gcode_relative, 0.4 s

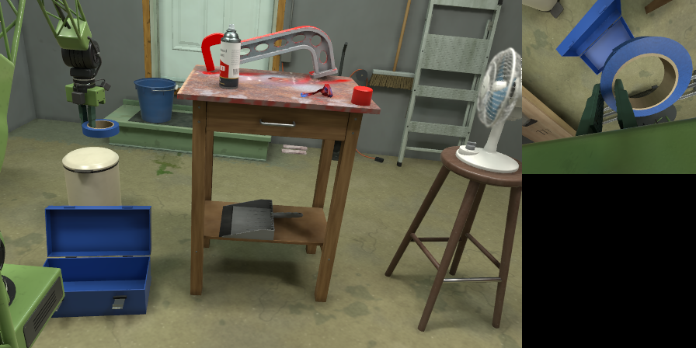R 752 29 706, 0 0 -100, -26 -97 0, 18. Base. Camera -526 -529 1203, 90 -1 -43, 2 -100 8

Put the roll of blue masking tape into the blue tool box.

G91 G1 X-1.6 Y13.9 Z-94.0 A-0.1 B0.1 C5.2 S0.6
